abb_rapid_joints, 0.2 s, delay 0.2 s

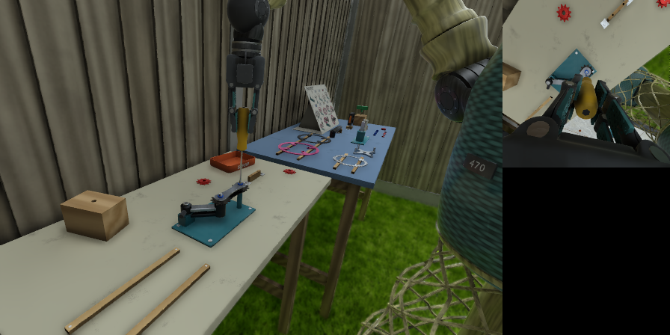R joints 153 24 22 120 -42 -50 132, 620 -187 238, 0 0 -100, -100 1 0, 24. Torso joints 594. Camera 609 415 369, -2 -93 -38, -100 0 6
MoveAbsJ [153.4,24.1,22.2,119.9,-41.5,-49.8,131.8], vmax, fine, tool0;
g_MoveTo 24.2;
Set_torso [593.8];

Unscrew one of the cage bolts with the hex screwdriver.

MoveAbsJ [153.1,23.8,22.0,119.9,-41.5,-49.3,132.1], vmax, fine, tool0;
g_MoveTo 15.3;
